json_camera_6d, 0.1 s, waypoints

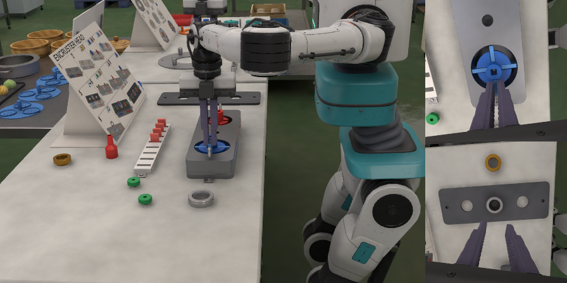R -17 -290 1790, 4 91 40, 95 9 -30, 35. L -6 -5 1371, 4 91 41, 100 0 -9, 7. Base. Camera 633, -4 -91 -41
{"right": {"position": [-0.017, -0.290, 1.790], "rotation": [0.313, -0.397, 0.863, 0.949, 0.089, -0.303], "gripper": 0.035}, "left": {"position": [-0.006, -0.005, 1.371], "rotation": [0.085, -0.410, 0.908, 0.996, 0.001, -0.093], "gripper": 0.007}, "base": [0.000, 0.000, 0.000]}

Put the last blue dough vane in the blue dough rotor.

{"right": {"position": [-0.017, -0.290, 1.790], "rotation": [0.310, -0.398, 0.864, 0.950, 0.090, -0.300], "gripper": 0.036}, "left": {"position": [-0.006, -0.002, 1.372], "rotation": [0.098, -0.408, 0.908, 0.994, 0.004, -0.106], "gripper": 0.000}, "base": [0.000, 0.000, 0.000]}
